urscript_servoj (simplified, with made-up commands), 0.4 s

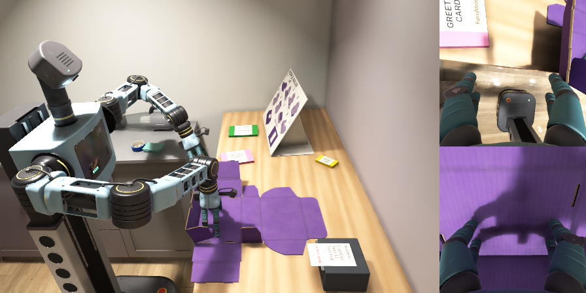R joints 89 17 -105 86 -90 74 -22, 473 -24 864, 2 1 -100, 3 -100 -1, 112, tips 19 -64 131, 19 65 131, -19 66 130, -19 -64 131. L joints 89 90 -104 138 -112 57 -29, 397 267 906, 38 -18 -91, 10 -97 24, 112, tips 18 66 131, 19 -66 131, -19 -66 131, -19 66 131. Torso joints 684. Base. Camera 643 -847 1643, -13 85 -51, 99 9 -9
right: servoj([1.5620, 0.3002, -1.8327, 1.5078, -1.5750, 1.2943, -0.3888])
right: rq_move(0)
right: set_thumb([0.019, -0.064, 0.131])
right: set_index([0.019, 0.065, 0.131])
right: set_middle([-0.019, 0.066, 0.130])
right: set_ring([-0.019, -0.064, 0.131])
left: servoj([1.5530, 1.5794, -1.8167, 2.4026, -1.9579, 0.9980, -0.5130])
left: rq_move(0)
left: set_thumb([0.018, 0.066, 0.131])
left: set_index([0.019, -0.066, 0.131])
left: set_middle([-0.019, -0.066, 0.131])
left: set_ring([-0.019, 0.066, 0.131])
set_torso([0.684])
set_base([0.000, 0.000, 0.0000])

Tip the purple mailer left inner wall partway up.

right: servoj([1.5395, 0.2953, -1.8426, 1.4991, -1.5987, 1.2814, -0.3860])
right: rq_move(5)
right: set_thumb([0.019, -0.063, 0.131])
right: set_index([0.019, 0.063, 0.132])
right: set_middle([-0.019, 0.062, 0.131])
right: set_ring([-0.019, -0.063, 0.132])
left: servoj([1.7635, 1.3289, -1.8183, 2.3509, -1.7515, 1.1583, -0.4178])
left: set_thumb([0.019, 0.067, 0.131])
set_torso([0.683])
